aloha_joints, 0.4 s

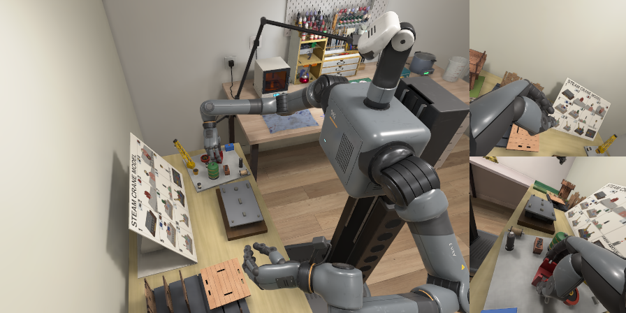R joints 14 48 -4 82 87 -94 -67, 479 -379 44, -21 6 -98, 25 97 1, 37, tips 17 20 123, 26 74 125, 6 73 124, -13 40 64. L joints -26 37 28 126 -90 55 -140, 438 263 295, 28 -88 -37, -92 -35 14, 4, tips 17 -36 124, 24 -57 125, 6 -57 125, -13 -57 121. Torso joints 698. Base. Camera 525 620 948, -9 -73 -68, -99 13 -1
[-0.456, 0.644, 0.491, 2.196, -1.576, 0.959, -2.442, 0.04, 0.017, -0.036, 0.124, 0.024, -0.057, 0.125, 0.006, -0.057, 0.125, -0.013, -0.057, 0.121, 0.236, 0.835, -0.070, 1.435, 1.525, -1.635, -1.173, 0.39, 0.017, 0.020, 0.123, 0.026, 0.074, 0.125, 0.006, 0.073, 0.124, -0.013, 0.040, 0.064, 0.698, 0.000, 0.000, 0.000]

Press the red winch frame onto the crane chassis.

[-0.457, 0.643, 0.492, 2.196, -1.574, 0.959, -2.444, 0.04, 0.017, -0.036, 0.123, 0.024, -0.057, 0.125, 0.006, -0.057, 0.125, -0.014, -0.058, 0.121, 0.235, 0.871, -0.019, 1.546, 1.558, -1.669, -1.051, 0.24, 0.020, 0.046, 0.116, 0.025, 0.060, 0.122, 0.006, 0.058, 0.120, -0.013, 0.040, 0.060, 0.698, 0.000, 0.000, 0.000]
